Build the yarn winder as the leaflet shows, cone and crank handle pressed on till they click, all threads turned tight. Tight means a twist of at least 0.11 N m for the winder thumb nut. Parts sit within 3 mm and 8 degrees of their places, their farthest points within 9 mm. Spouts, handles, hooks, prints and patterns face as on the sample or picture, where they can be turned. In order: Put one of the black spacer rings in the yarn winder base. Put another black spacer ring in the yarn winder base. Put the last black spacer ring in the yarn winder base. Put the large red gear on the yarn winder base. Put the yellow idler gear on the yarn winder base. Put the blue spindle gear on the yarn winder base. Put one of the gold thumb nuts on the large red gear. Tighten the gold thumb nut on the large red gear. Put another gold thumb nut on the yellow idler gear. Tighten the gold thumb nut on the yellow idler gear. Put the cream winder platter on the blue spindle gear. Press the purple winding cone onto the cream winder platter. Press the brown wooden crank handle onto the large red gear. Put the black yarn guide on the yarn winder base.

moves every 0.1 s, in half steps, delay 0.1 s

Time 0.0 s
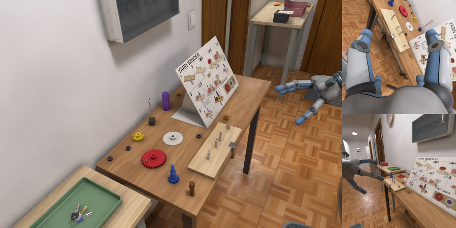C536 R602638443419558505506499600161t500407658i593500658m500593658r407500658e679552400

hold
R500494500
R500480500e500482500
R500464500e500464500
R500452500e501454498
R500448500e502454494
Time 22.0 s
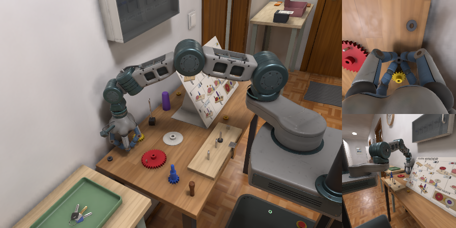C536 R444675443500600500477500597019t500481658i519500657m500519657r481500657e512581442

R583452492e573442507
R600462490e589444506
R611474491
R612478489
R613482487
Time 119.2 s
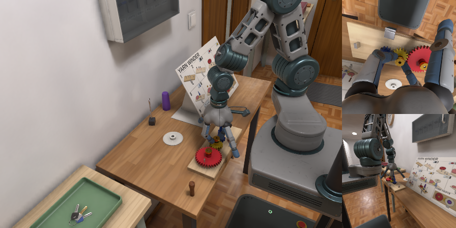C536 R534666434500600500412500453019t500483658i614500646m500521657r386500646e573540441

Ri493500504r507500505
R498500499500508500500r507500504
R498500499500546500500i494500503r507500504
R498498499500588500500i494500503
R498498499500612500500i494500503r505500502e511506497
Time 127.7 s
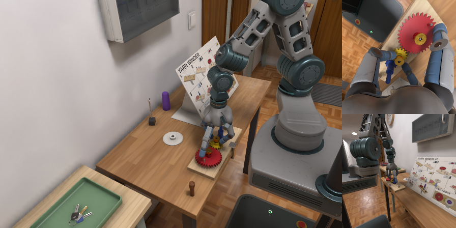C536 R533666434500600500410500544028t500477657i608500650m500523657r390500649e574541441

R500500500500384500500t500504501i514500489m500497501r487500489
R500500500500384500500t500504501r490500491
R500500500500434500500t500504500
R500500500500522500500t500506500m500495500r497500497
R500500500502590501500t500501500m500494500
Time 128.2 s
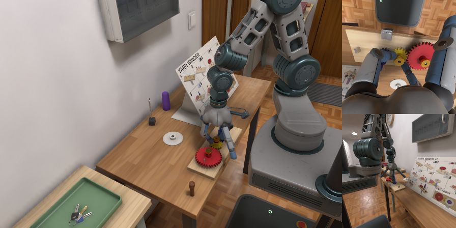C536 R534666434500600499407500464024t500479658i623500639m500521658r377500639e573540441

R500500500501614498500t500501499m500497498
R500500500500616500500t500504497i499500501m500492496r503500503e509506496
R502500501500616500500t500508496i495500504m500489494r506500505
R500500500500616500500t500509496i493500506m500488494r507500506
R500500500500616500500i493500506r507500505
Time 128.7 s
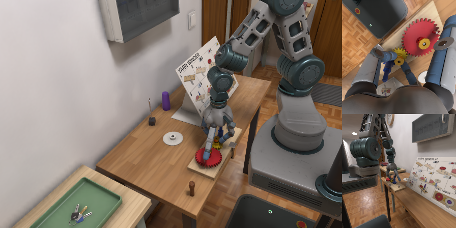C536 R534666434500600500415500552020t500480657i623500640m500519658r378500640e574541440

R500498500500618500500t500504498i499500501m500494497r501500501
R500498500499618502500t500499500i504500496m500501500r496500497e514508496
R500500500500566500500t500498500m500503500
R500498500500476500500t500496500m500505500
R497500501500410500500t500496500
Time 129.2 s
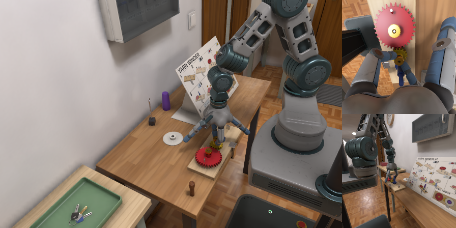C536 R534666434500600500491500600023t500479658i621500641m500521657r379500641e576543440

R497500501500386500500t500497500m500503500
R503500499500384500500i501500499m500502500r499500499
R501500498500384500500i502500498r498500498
R500500500500384500500
R500500500500384500500e497500501
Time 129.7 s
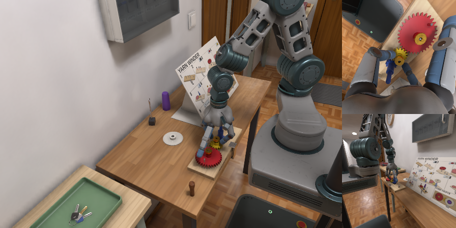C536 R534666434500600500415500553031t500475657i622500640m500525657r378500640e574541441

R500500500500384500500t500505500m500495500
R500500500500384500500
Rt500505500m500495500
R500500500501522498500t500505500m500495500
R502500501500590500500t500501500m500495500
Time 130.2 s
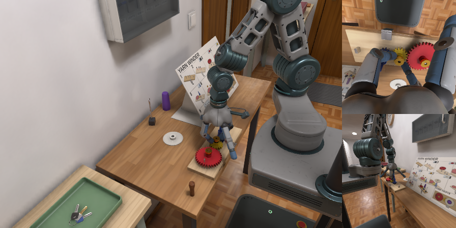C536 R534666434500600500406500466023t500479658i624500639m500521658r376500638e573540441

R500500500500616500500t500503499m500495498
R500500500500618500500t500505497i498500502m500491495r505500504e511506497
R500500500500616500500t500508496i493500506m500488493r507500506
R500500500500616500500t500508496
R500500500500616500500t500509496i493500506m500487494r507500505
